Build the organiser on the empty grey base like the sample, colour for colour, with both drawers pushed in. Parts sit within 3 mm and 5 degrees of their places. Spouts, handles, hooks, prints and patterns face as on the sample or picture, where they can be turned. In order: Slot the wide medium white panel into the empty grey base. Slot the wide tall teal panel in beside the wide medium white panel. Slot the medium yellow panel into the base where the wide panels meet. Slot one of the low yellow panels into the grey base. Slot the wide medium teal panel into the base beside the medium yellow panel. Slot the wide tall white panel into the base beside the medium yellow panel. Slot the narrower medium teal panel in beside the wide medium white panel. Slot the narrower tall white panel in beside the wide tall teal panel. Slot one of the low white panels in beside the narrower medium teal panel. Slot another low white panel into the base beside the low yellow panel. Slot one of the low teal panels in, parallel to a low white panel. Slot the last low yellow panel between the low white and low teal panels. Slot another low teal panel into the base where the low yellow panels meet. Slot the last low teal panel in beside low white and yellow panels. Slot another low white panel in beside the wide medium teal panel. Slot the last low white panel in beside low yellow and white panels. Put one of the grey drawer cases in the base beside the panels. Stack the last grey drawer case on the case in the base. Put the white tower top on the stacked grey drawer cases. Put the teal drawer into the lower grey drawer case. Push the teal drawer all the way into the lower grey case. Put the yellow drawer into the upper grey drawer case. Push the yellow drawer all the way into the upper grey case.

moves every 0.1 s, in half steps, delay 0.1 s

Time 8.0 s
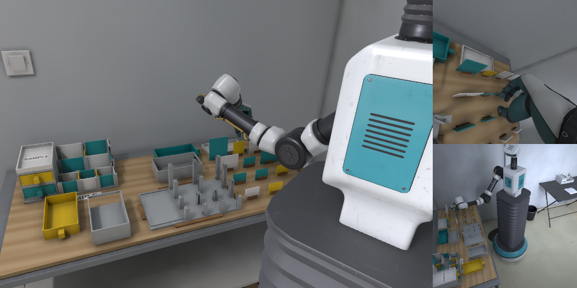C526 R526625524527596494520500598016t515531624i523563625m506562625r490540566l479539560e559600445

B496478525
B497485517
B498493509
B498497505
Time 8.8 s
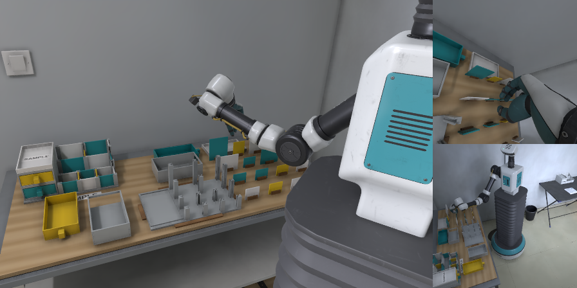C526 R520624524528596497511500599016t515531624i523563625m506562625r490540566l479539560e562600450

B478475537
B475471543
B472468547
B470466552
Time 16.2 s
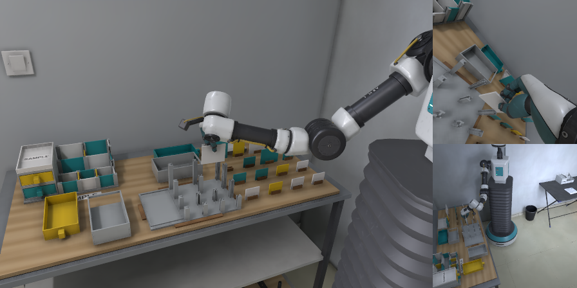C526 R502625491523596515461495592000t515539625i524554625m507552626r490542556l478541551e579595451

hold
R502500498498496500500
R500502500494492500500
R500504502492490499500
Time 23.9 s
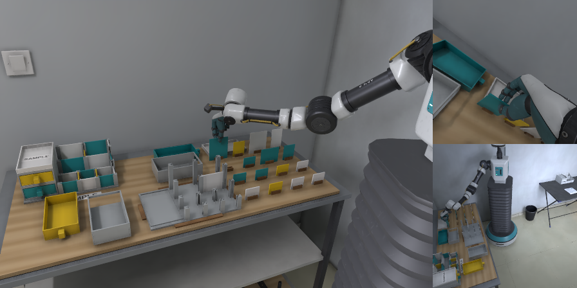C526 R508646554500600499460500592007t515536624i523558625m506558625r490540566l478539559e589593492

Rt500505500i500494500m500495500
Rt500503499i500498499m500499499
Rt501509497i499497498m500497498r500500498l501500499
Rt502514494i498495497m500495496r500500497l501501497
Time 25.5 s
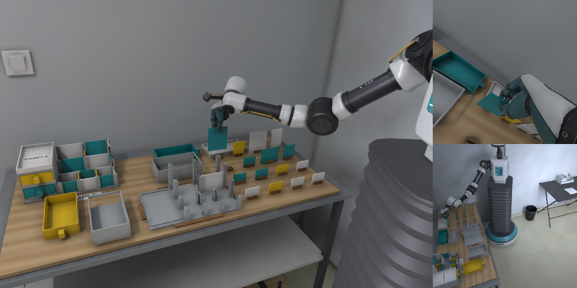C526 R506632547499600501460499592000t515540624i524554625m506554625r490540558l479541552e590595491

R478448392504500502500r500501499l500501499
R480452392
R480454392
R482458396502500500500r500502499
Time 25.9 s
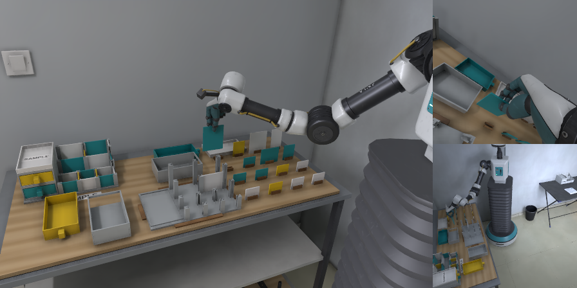C526 R502623527498600503461497592000t515540624i524554625m506554625r490541556l478542551e587598479

R483466402
R488478421502500500500
R492492443
R498500468
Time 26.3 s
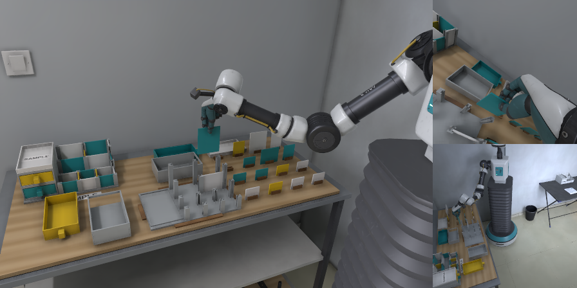C526 R498617509498600504461496592000t515540624i524554625m506554625r490543556l478542551e582598466

R501502486
hold
hold
hold
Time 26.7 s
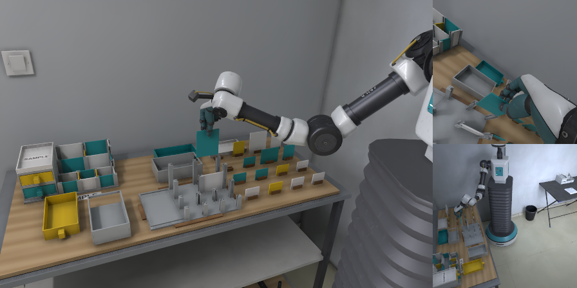C526 R498617505498600504461495592000t515540624i524554625m506554625r490543556l478542551e582598463

R500504500504500500500
R498512502506500498500
R498516500506502498500
R500514500
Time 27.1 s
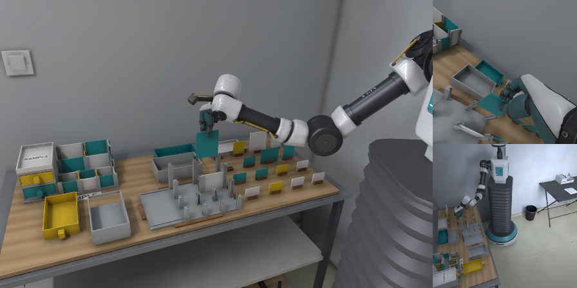C526 R497619505499600506461494592000t515540624i524554625m506554625r490543556l478542551e582598463

R502512498
R502510498
hold
hold
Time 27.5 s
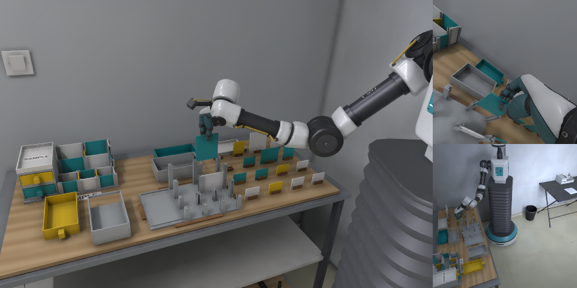C526 R497622505498600507462493592000t515540624i524554625m506554625r490543556l478542551e583599463

R502496498
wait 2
R502514498
R502534498
R502550498
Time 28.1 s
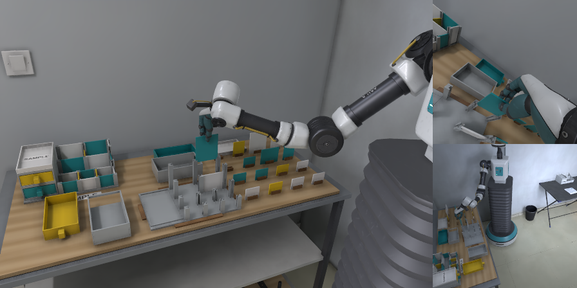C526 R497624505499600507462493592000t515540624i524554625m506554625r490543556l478542551e583599463

R502552498
R502554498
R502554498
R502552498
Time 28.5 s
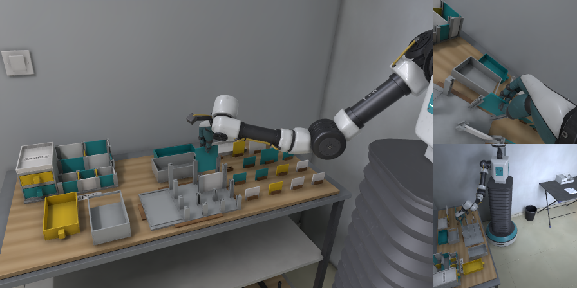C526 R497635506499600507461493592000t515540624i524554625m506554625r490543556l478542551e585601462

R504552498
R504540498
R502528498
R500512498
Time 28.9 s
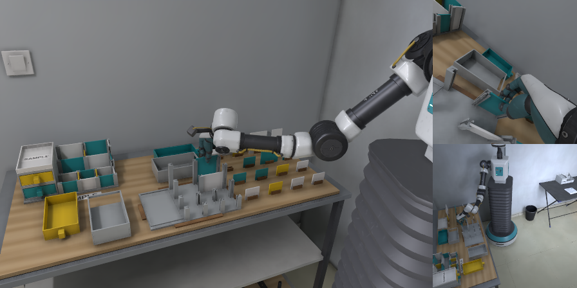C526 R497645506499600507462493592000t515540624i524554625m506554625r490543556l478542551e586602462

Ri497492497m500492496
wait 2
Rt501507498i500496499m500496499
Rt501500500i501500500m499500500
Rt500498500i501502500m500502500
Rt500496500i500504500m500504500
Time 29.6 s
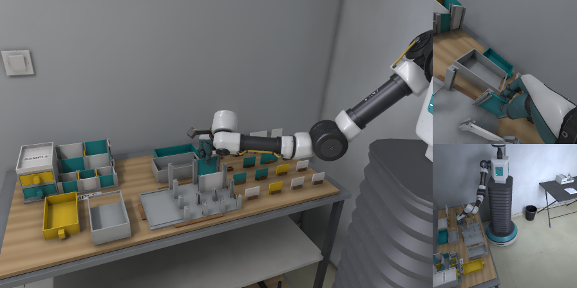C526 R497646506498600507462493592000t515538624i524554625m506554625r490543556l478542551e586601462

Rt500493500i501509500m500508500r500499502l500499501
Ri500507500r500496503l501498505
Rt500496500r500499505l500499503
Rt500499500r500499504l501498505
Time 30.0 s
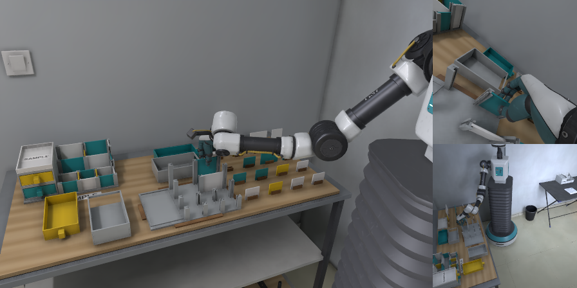C526 R497646506499600507462493592014t515532624i524561625m506561625r490541557l478541552e586602462

R502484498r500501505l500500503
R502464498
R504448500r500500503l500500502
R508446507502500498500
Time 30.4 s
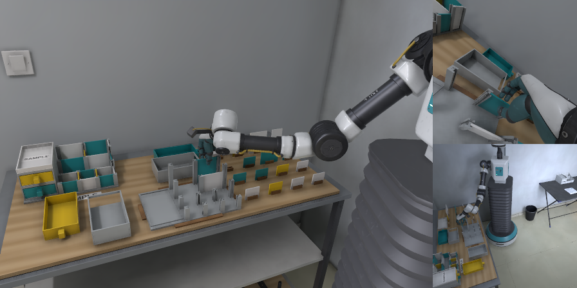C526 R497644506499600507461493592016t515531624i524562625m506563625r490541563l478540557e586602462

R514456523502500494500r500500502
R525470546503500490500r500499502l500500501
R535486569503500486500
R546500584503500484500l501499501
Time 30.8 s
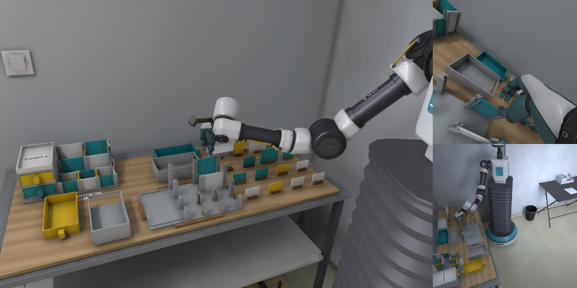C526 R499636510502600508461493592016t515531624i524562625m506563625r490541566l478540559e586601465

R551510594503500482500
R555516596503500482500
R553518594503500480500
R555520594505500482500
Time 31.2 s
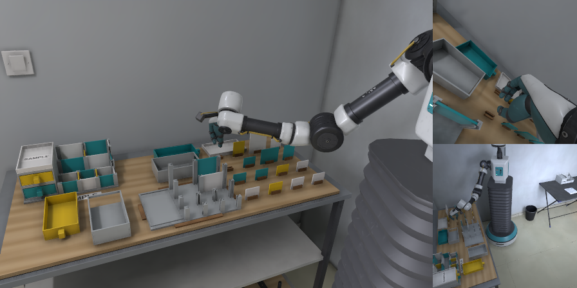C526 R509638528513599510460496592016t515531624i524562625m506563625r490540567l479539560e589601476

R555522594505500482500
R557524593505500482500
R554526588503500484500
R552528584503500484500
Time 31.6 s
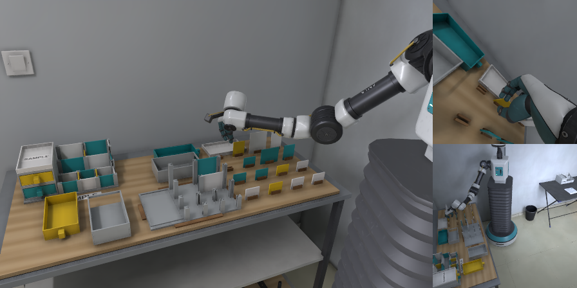C526 R519643546525596513460498592016t515531624i524562625m506563625r490540567l479539560e592599487

R541528567503500488500
R529524544503500490500
R516518521
R510506507
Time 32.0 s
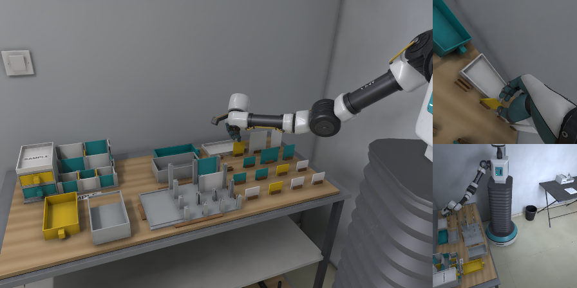C526 R528649560533593514460500592016t515531624i524562625m506563625r490540567l479539560e592596492

R504498500
hold
hold
R504508498
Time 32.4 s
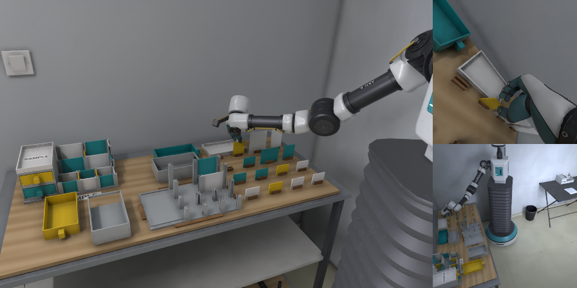C526 R529650562534593515460500592016t515531624i524562625m506563625r490540567l479539560e592595493

R504520498502502500500t500505500i500495500m500495500
R504526496
R502520496t500505500i500495500m500495500
R502512496t500505500i500495500m500495500
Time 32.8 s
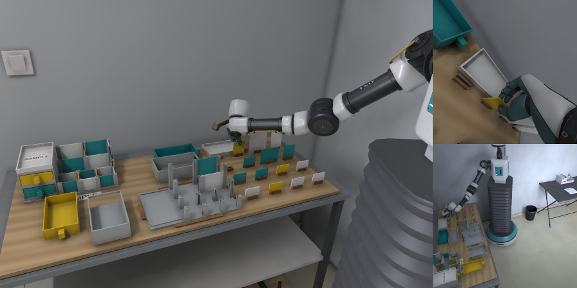C526 R529654562535593515461500592008t515535624i524558625m506558625r490540567l479539560e591595492

Rt500504500i500495500m500495500
Rt500504500i500494500m500495500
Rt500503499i499499499m500499499
Rt501509497i498497498m500497498r500501498l500500499
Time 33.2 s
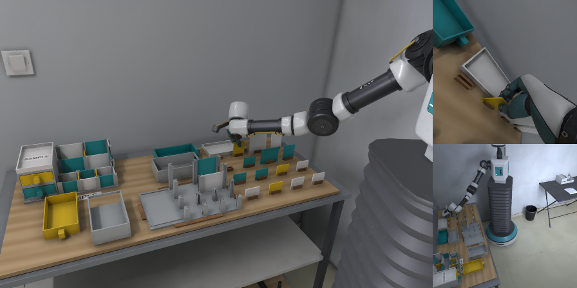C526 R529656562534593515461500592001t515537625i525554626m506554626r490540567l479539560e591595491

Rt502514494i498495497m500495496r500500497l500500497
Rt502514495m500494497l501500497
Ri499493498m499493497r500500497
Rr500500497l501501497
R502484498r500500497
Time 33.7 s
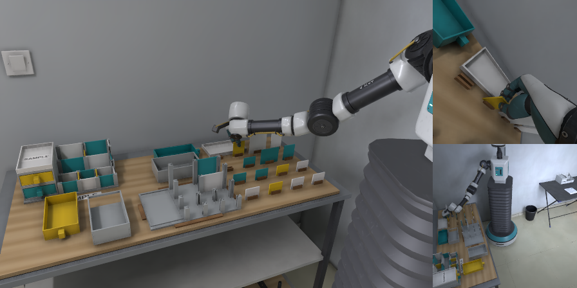C526 R529656562535593515461500592000t515540624i524554625m506554625r490540563l479539557e591595491

R504464498i498493497m500494497r500500497l500500498
R502448496500498500500r500500497l500500498
R501440492500496500500
R491444483500488500500t501514495r499501498l500501498
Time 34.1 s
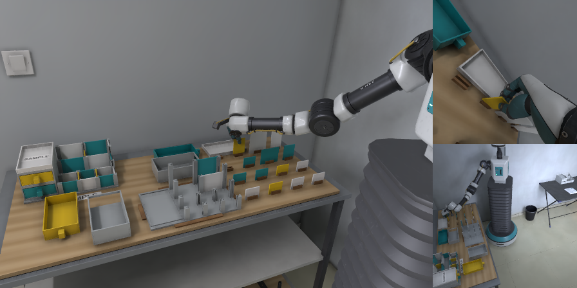C526 R529651562534593515460500592000t515539624i524554625m506554625r491540560l479539554e593596492

R480448468500478500500
R470454452500468502500
R464456441500462502500i499494498r500501498l500501499
R463458437502458502500
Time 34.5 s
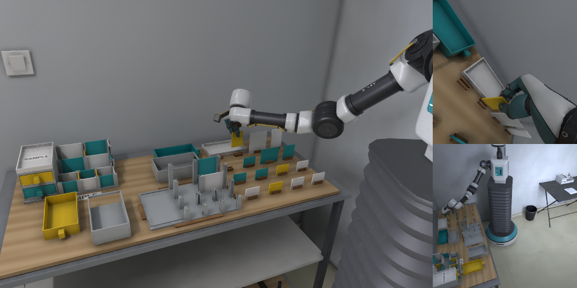C526 R525642557532593520449500586000t515539624i523554625m506554625r490541558l479540552e596598493

R463460435502458502500
R463464435500458502500r500502499
R463466437500458500500
R463466435500458500500
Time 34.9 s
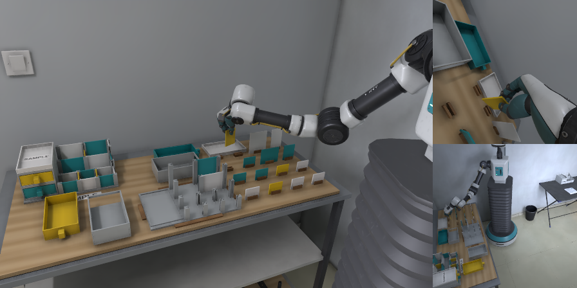C526 R517634545524593528427498569000t515539624i524554625m506554625r490542556l478541551e599602489

R465468433500458502500
R467470433500460502500
R467474433500460502500
R467474433500458502500
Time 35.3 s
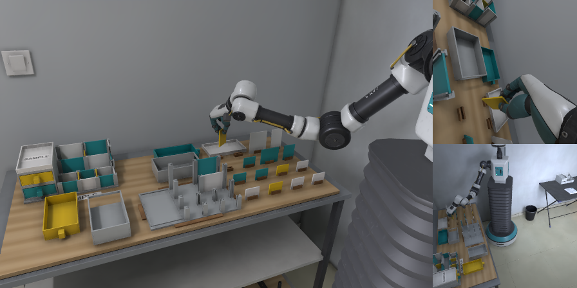C526 R510629533515593534411498546000t515539624i524554625m506554625r490543556l478541551e599604485

R469476434500458502500
R471476432500458502500
R471478432500458502500
R471480432500458502500
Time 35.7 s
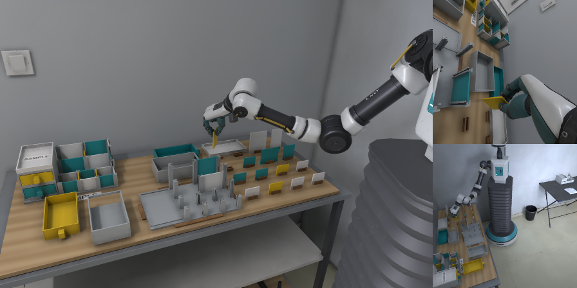C526 R503625520504593537402497519000t515539624i524554625m506554625r490543556l478541551e598605480

R473484432500460502500
R473488430500460502500
R473492430500458502500
R475496432500458502500
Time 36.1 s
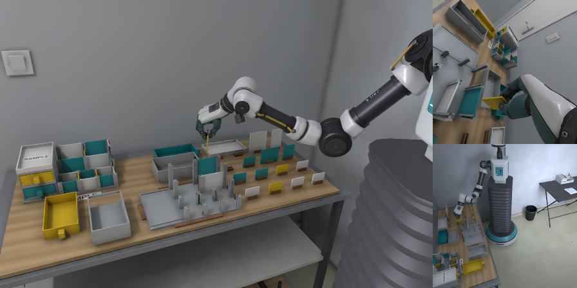C526 R497622507493593537400496492000t515539624i524554625m506554625r490543556l478541551e596606476

R479504436500460502500
R484512447500468502500
R491518463500476500500
R496516478500486500500
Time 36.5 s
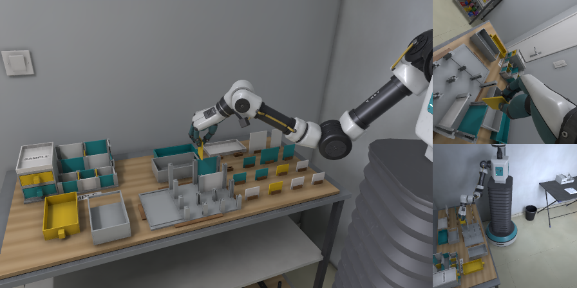C526 R492624495483592534406495466000t515540624i524554625m506554625r490543556l478541551e594606472

hold
hold
R502496498
hold
R502498498500498500500
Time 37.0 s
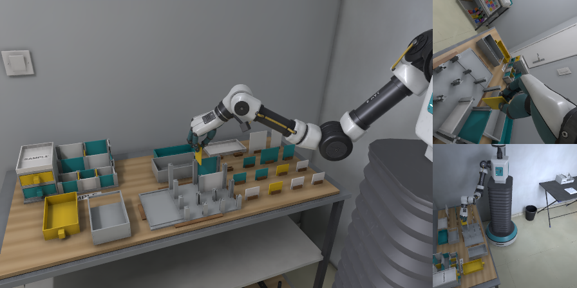C526 R491626493481593533408495461000t515540624i524554625m506554625r490543556l478541551e594606471

R502504498500496500500
R502512498502492500500
R504516496
R504514496
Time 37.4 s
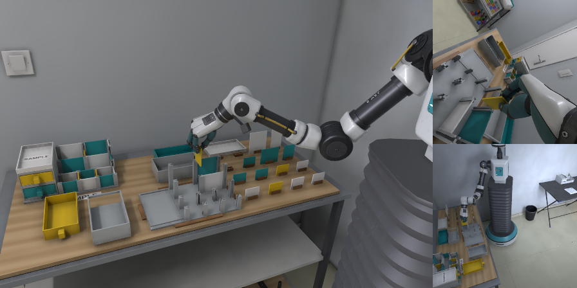C526 R491628493480592533410495457000t515540624i524554625m506554625r490543556l478541551e595606471

R502508498
hold
hold
hold
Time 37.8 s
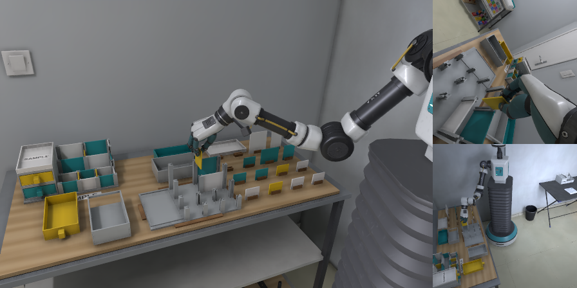C526 R491630493479592533410495457000t515540624i524554625m506554625r490543556l478541551e596607471

R502508498
R502522498
R502530498
R500524500
R500518498
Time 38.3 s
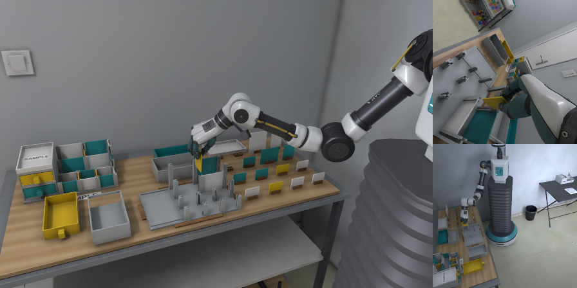C526 R491634493480592533410495457000t515540624i524554625m506554625r490543556l478541551e596607471

R502512498
hold
R502500498
hold
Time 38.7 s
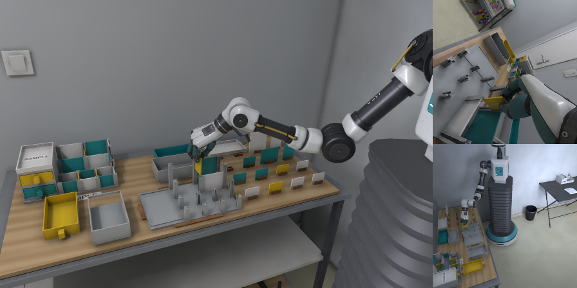C526 R491637493479592533410495457000t515540624i524554625m506554625r490543556l478541551e597607471

hold
R502488498
R502480498
R502480498
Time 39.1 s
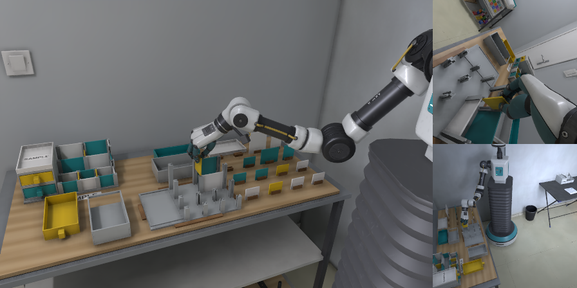C526 R491636493480592532410495457000t515540624i524554625m506554625r490543556l478541551e597607471

hold
hold
hold
R502498498502504500500
R502502498502508502500
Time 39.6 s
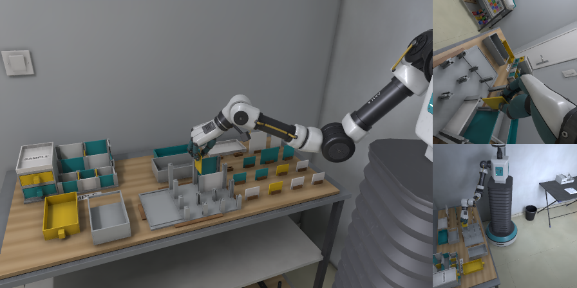C526 R491635493480592533410495457000t515540624i524554625m506554625r490543556l478541551e596607471

R502508496
R502512498
R502508498
Rt502513496
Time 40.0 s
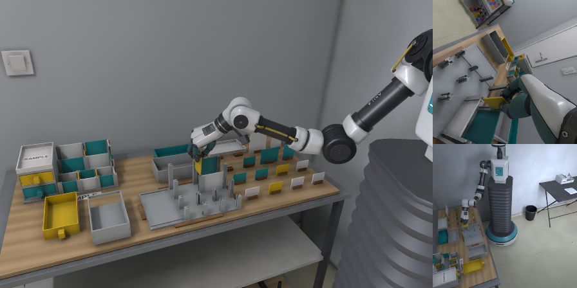C526 R491636493480592534408495460000t515540624i524554625m506554625r490543556l478541551e597608470

hold
hold
hold
R502514498
R502530498
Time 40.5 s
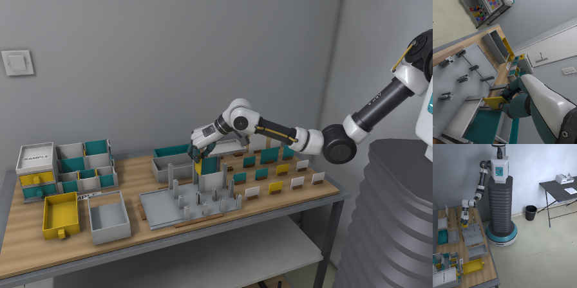C526 R491637493480592534408495460000t515540624i524554625m506554625r490543556l478541551e597608470

R502546498
R502546498
R504548498
R504546498
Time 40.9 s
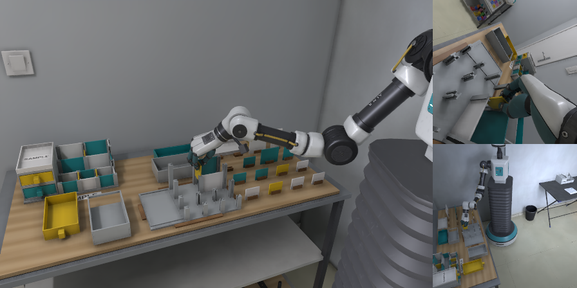C526 R491645493480592534408495460000t515540624i524554626m506554625r490543556l478541551e598608469

R504536498
R502524498
R502510498
hold
